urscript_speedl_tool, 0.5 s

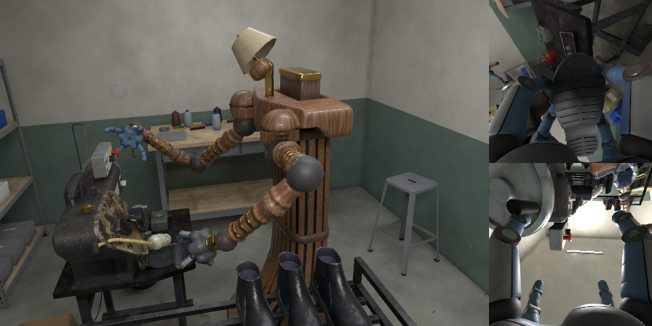R -600 555 1765, 11 1 -99, 71 -70 7, 195, tips 0 -107 180, 110 0 179, 0 110 179, -110 0 179. L -269 875 1340, -62 50 61, 60 80 -5, 97, tips 0 76 178, 38 -10 178, 0 -41 179, -76 10 179. Base. Camera 1823, -1 36 93, 100 4 0

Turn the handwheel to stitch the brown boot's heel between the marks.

speedl(in_tool([0.090, -0.163, 0.007, 0.00, 0.00, 0.00]), a=5) # right
rq_move(0) # right
set_thumb([0.000, -0.007, -0.003]) # right
set_index([0.000, 0.000, 0.000]) # right
set_middle([0.000, 0.000, 0.000]) # right
set_ring([0.000, 0.000, 0.000]) # right
speedl(in_tool([-0.001, 0.000, 0.000, 0.00, 0.00, 0.00]), a=5) # left
rq_move(148) # left
set_thumb([0.000, 0.000, 0.000]) # left
set_index([0.000, 0.000, 0.000]) # left
set_middle([0.000, 0.000, 0.000]) # left
set_ring([0.000, 0.000, 0.000]) # left
set_base([0.000, 0.000, 0.000])
